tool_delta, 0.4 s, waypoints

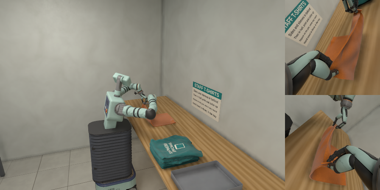R 81 778 1841, 0 100 0, 9 0 100, 0, tips 13 39 103, 21 48 105, 3 42 102. L 4 777 2090, -12 99 3, -97 -12 22, 0, tips 14 -34 103, 17 -47 104, 4 -46 104. Base. Camera 960, 0 31 95, 100 1 0

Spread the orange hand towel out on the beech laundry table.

R500500500500500500500t502516492i495487494m500498499 L500498500500500500500t502481491i500512495m500505498 B500501500
